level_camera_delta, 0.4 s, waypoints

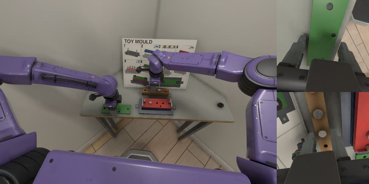R 87 534 393, 0 100 0, -5 0 -100, 34. L -132 571 280, 0 100 0, -4 0 -100, 69. Base. Camera 1422, 0 83 56, 100 0 0

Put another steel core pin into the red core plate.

R500515501500500500500 L500500500
